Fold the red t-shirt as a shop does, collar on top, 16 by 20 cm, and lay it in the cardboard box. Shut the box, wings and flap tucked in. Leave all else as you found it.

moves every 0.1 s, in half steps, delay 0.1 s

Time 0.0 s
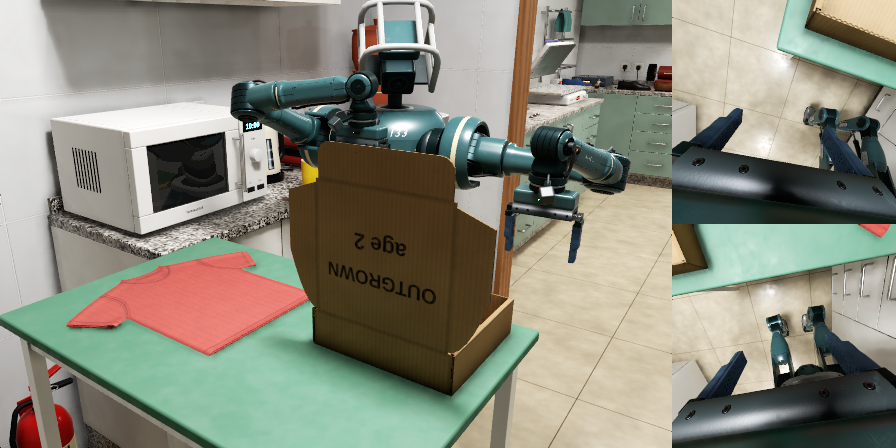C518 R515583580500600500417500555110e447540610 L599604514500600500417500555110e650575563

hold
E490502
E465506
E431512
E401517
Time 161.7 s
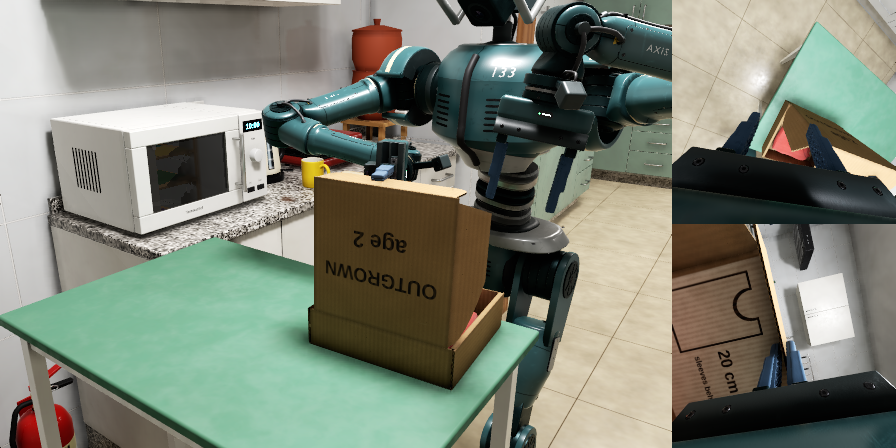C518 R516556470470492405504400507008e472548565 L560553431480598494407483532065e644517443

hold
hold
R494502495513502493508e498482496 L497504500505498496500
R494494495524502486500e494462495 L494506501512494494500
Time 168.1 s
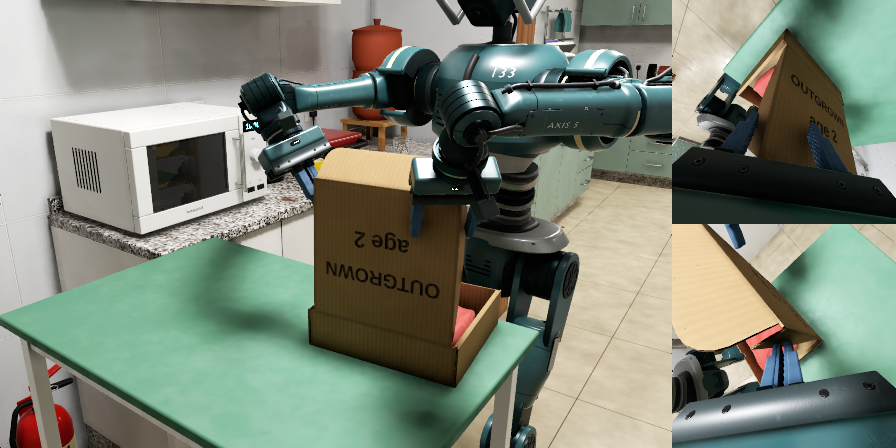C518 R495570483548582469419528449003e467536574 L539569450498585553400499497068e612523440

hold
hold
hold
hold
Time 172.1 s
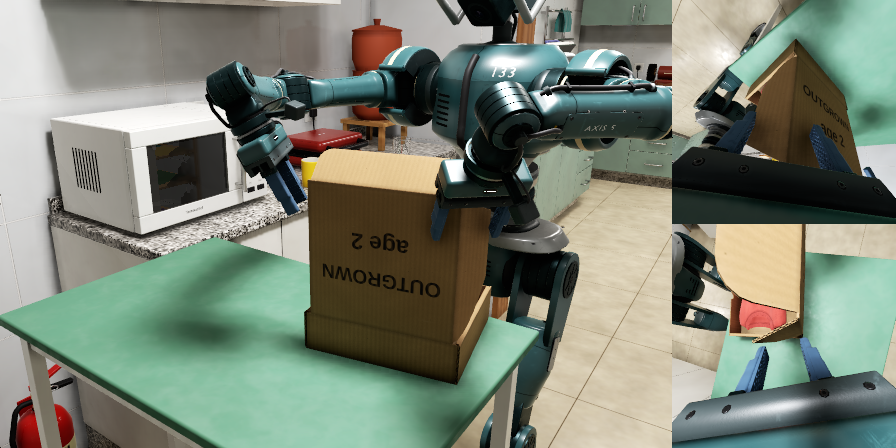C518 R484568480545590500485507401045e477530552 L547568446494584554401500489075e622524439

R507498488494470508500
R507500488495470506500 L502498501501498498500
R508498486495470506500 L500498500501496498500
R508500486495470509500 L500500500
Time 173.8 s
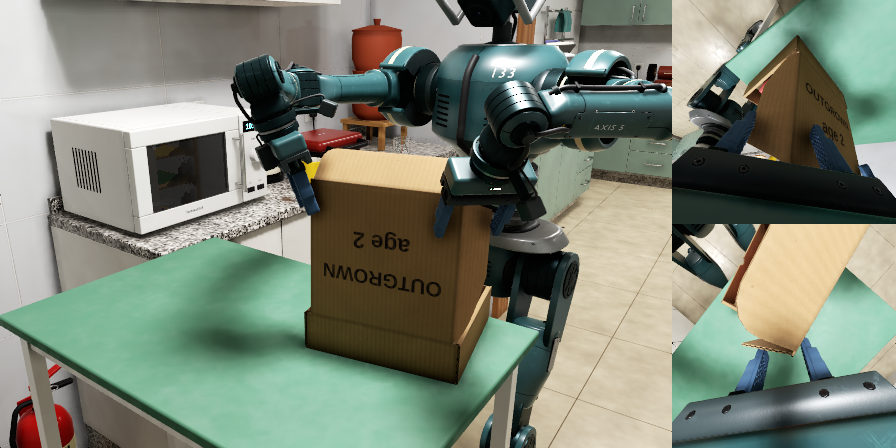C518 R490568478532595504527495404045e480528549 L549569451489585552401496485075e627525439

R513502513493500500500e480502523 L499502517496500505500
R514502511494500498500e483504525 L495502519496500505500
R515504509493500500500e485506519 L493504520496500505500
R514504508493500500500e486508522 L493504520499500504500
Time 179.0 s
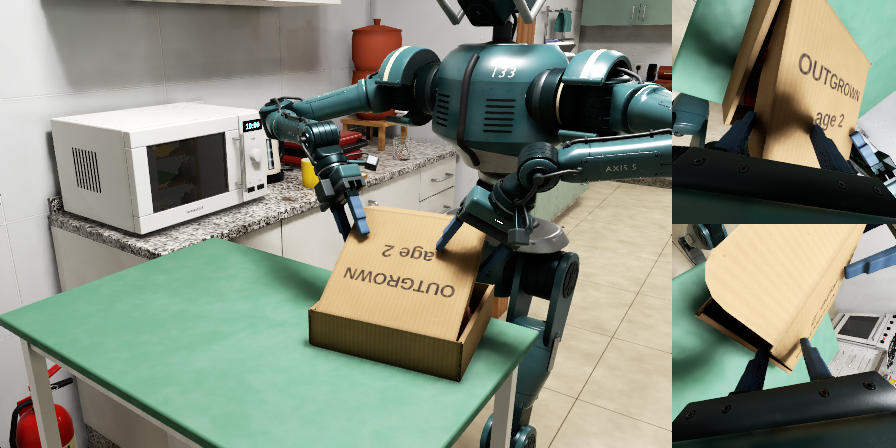C518 R510593506532577445543437436045e467551607 L555595485457583537413451510076e648535443

R505522509489496501500 L504524508496506505500e500504500
R505520506490496503500 L502520507496506505500e503506500
R504518505492496504500 L504518505496504505500
R504516505492498504500 L502518504496504505500
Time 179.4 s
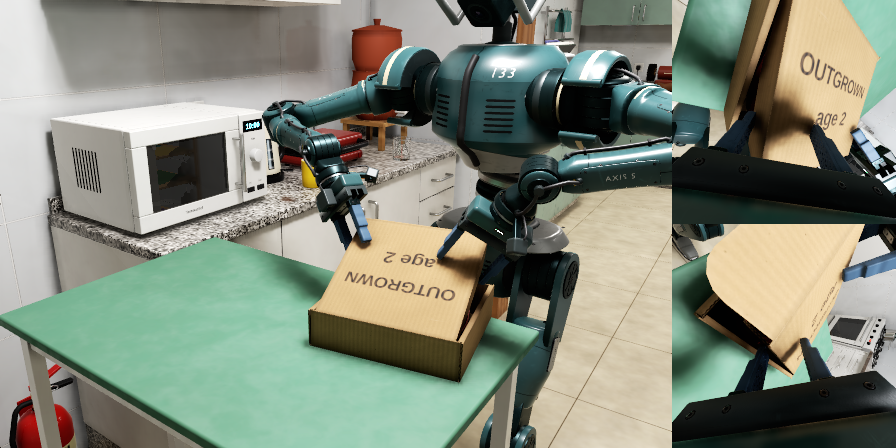C518 R511598508532573440547433443045e468553611 L555600487456582536416448515076e648536443

R504518505490498503500 L502518504498504503500
R504518505492498501500 L501518506498504503500
R502516504493498502500 L501516506498504503500
R502510501496498502500 L500510503
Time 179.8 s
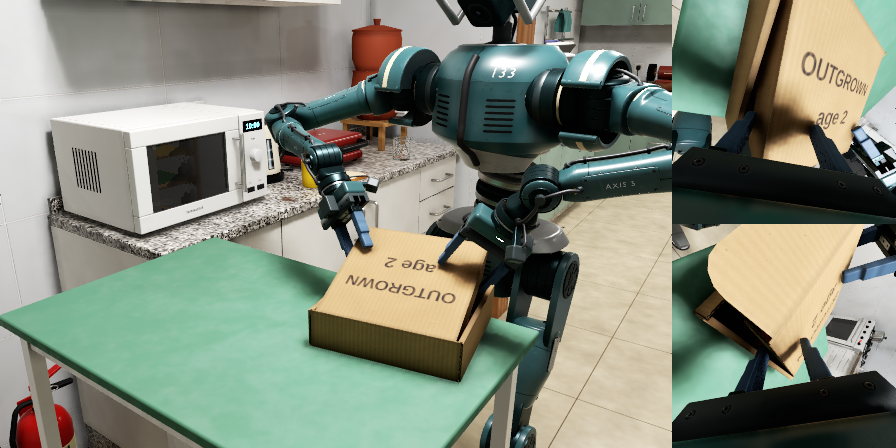C518 R512602509531569435549430449045e469555614 L556604488455582536418446520076e648538443

hold
hold
hold
R496500502 L504500498
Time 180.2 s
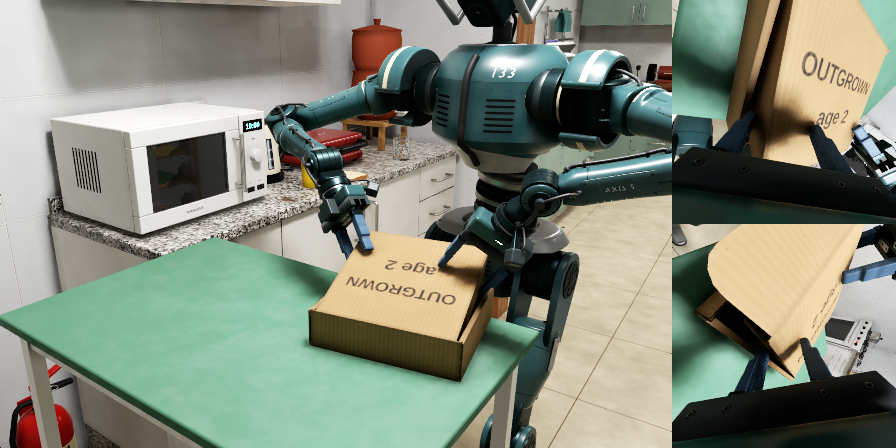C518 R512602509532569435550430449045e469555615 L556604488455582536418446520076e648538443

R493500502 L508500496
R490500503 L508500496
R491500505 L508500496
R491500505 L508500496
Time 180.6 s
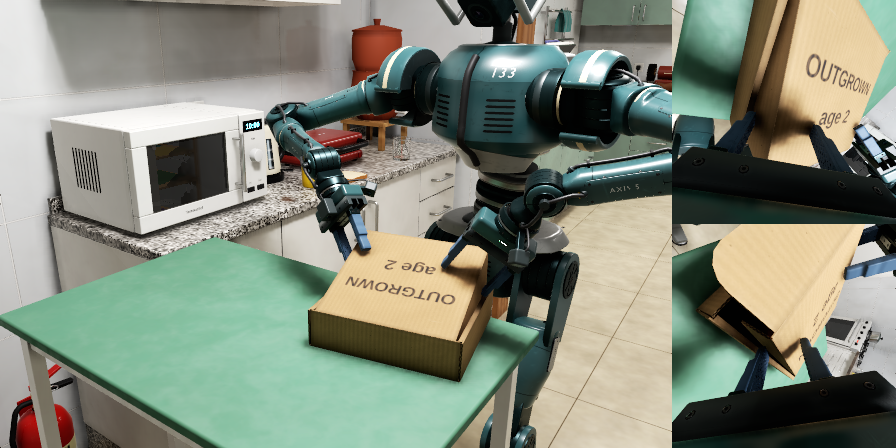C518 R510602510531569435550430449045e469554616 L558604487455582536418446520076e651538444

R491496505500502500519 L508502496
R494482508501506498500 L507502498
R497466513505508496500
R499458514508508496500 L501500498
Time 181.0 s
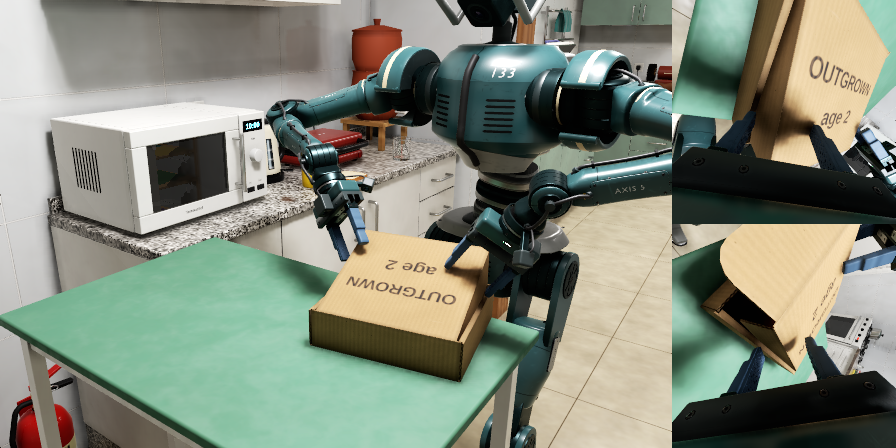C518 R509597512530570435546430445064e469552618 L559604486455582536418446520076e652538445

R499458514507510498500
R499458514505510496500
R500460513506510495500
R508470503510516493500
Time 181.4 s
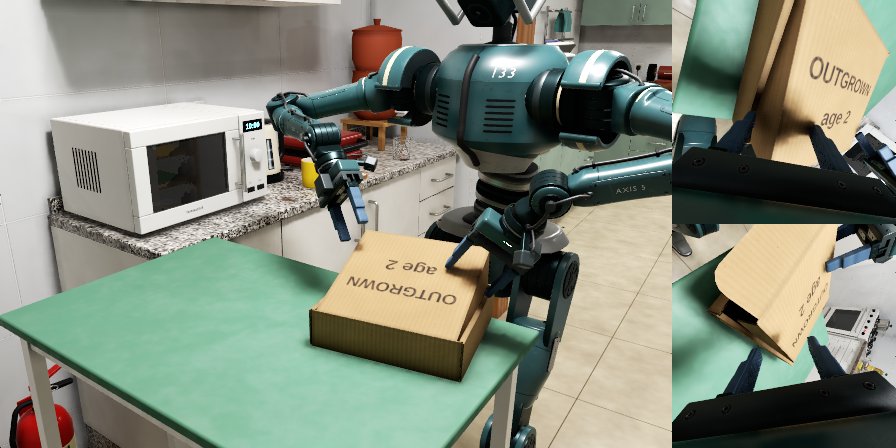C518 R509589515527572436541431440064e469547621 L559604486455582536418446520075e652538445

R518482493513520493500
R520488490515522491500
R520488490515524491500
R520488490515524491500
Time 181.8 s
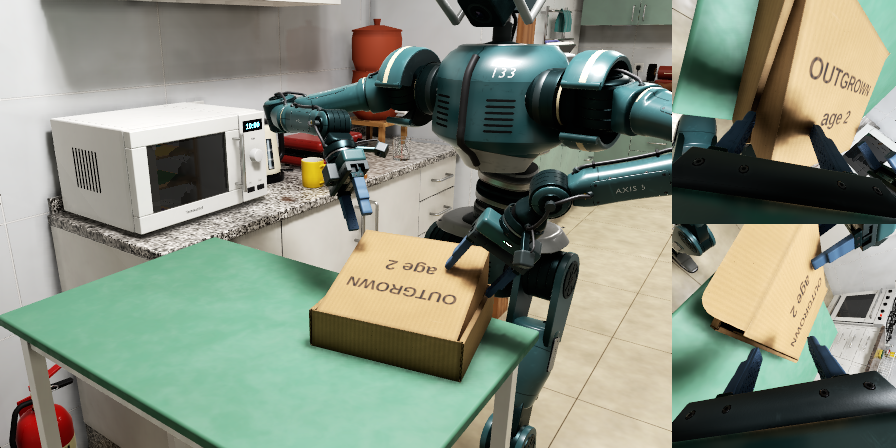C518 R513586514522577440525436427064e467549613 L559604486455582536418446520075e652538445

R521488489515524491500
R521486489515524491500
R522486491516524492500
R522488491516524492500e493494447
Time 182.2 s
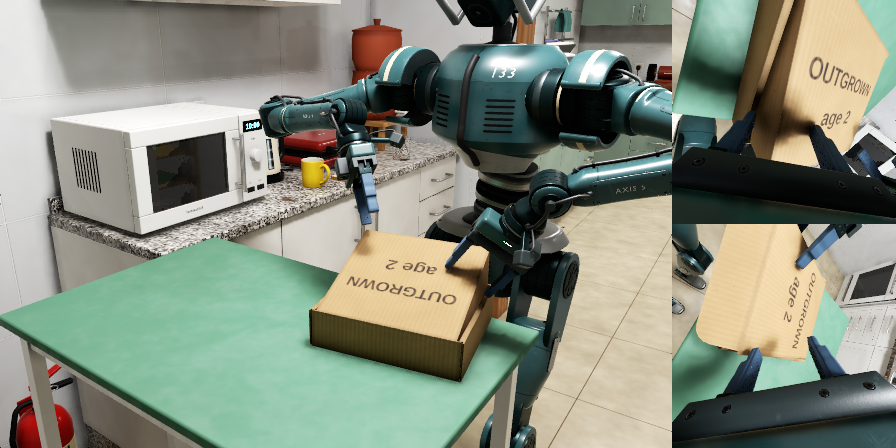C518 R517583511517582446507444417064e466549601 L559604486455582536418446520075e652538445

R522490491515524491500
R522492491516524489500
R522496491516524489500
R521500489515524491500
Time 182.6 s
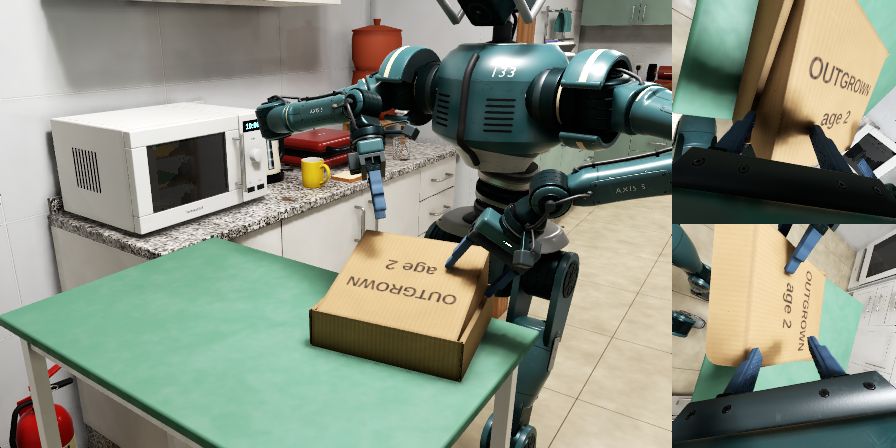C518 R522581509514587453487454412064e466549590 L559604486455582536418446520076e652537445

R522500491515524491500
R523498493515524491500
R522498491515524491500
R523500490516522492500
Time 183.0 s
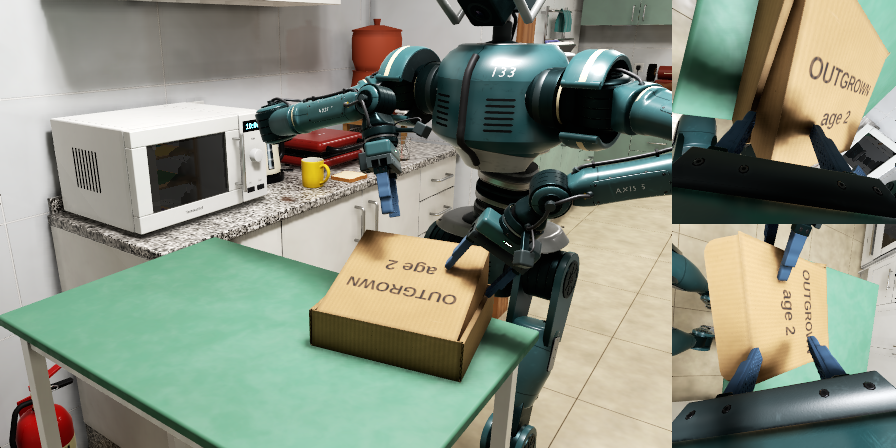C518 R528581507512592462466467412064e468549579 L559604486455582536418446520075e652537445

R522500491515522491500
R514498495509514495500
hold
hold
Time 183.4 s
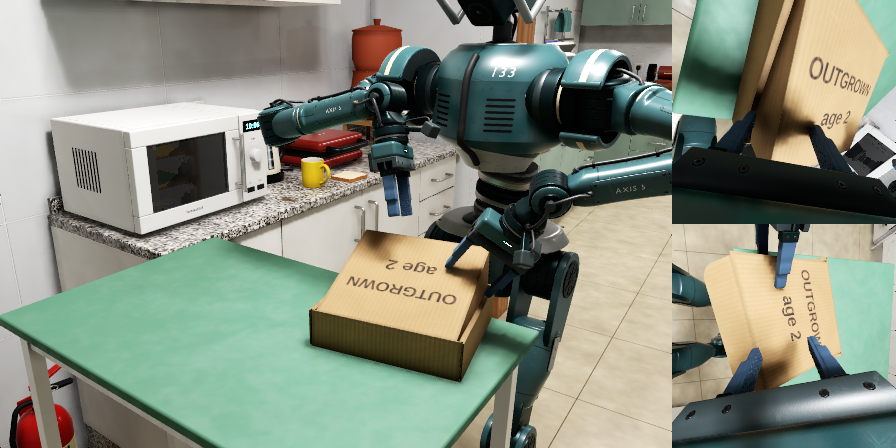C518 R530581506512593466458474413064e469549572 L559604486455582536418446520075e652537445

hold
hold
L497500498 B498500500
L493500492 B495500500
L489500489 B492500500
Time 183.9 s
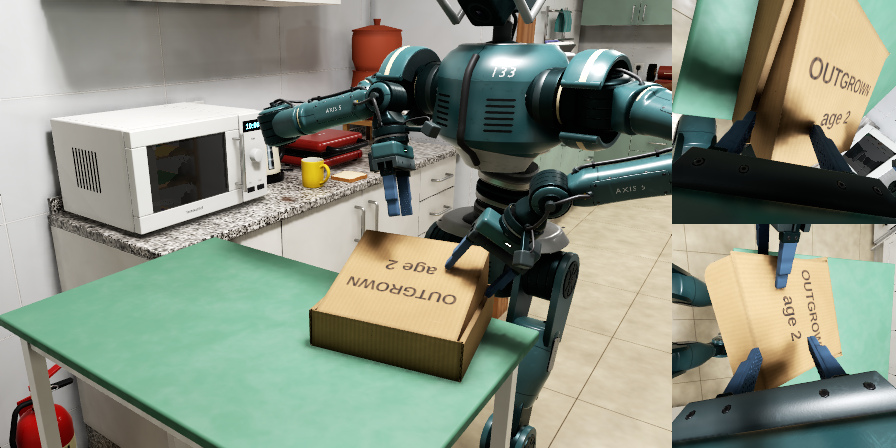C518 R531581507512593466458474413064e470549573 L559604486455582536418446520076e652537445

L487500487 B491500500
L484500485 B489500500
L482502481 B487500500
L482500481 B486500500
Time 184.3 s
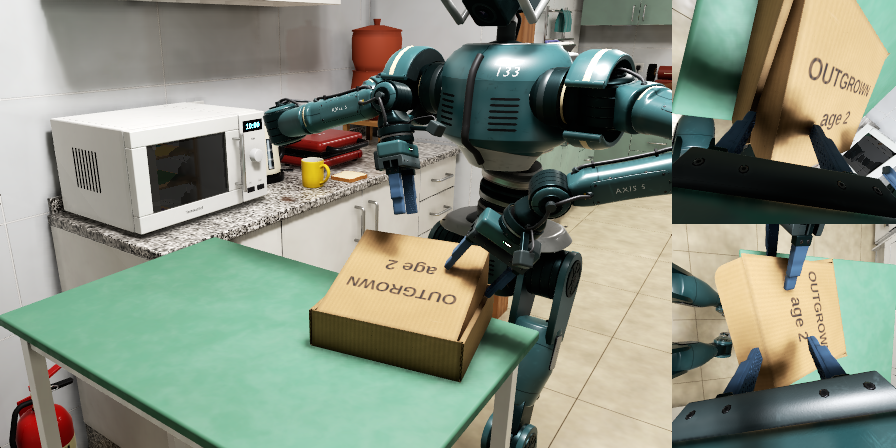C518 R534581510512593466458474413064e473549577 L559604486455582536418446520076e653538448

L482500481 B485500500
L479500479 B485500500
L479502479 B485500500
L480502480 B486500500
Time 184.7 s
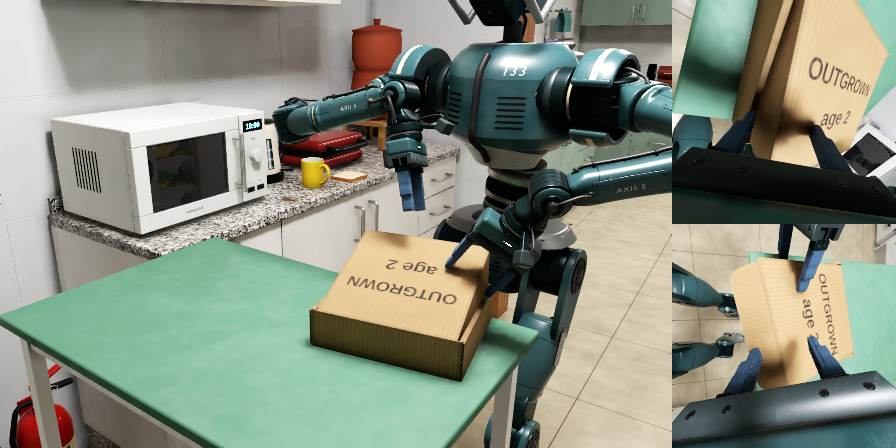C518 R539581515512593466458474413064e478549581 L559604486455582536418446520075e654538451

L482500481 B486500500
L482500484 B487500500
L484500485 B489500500
L487502487 B491500500
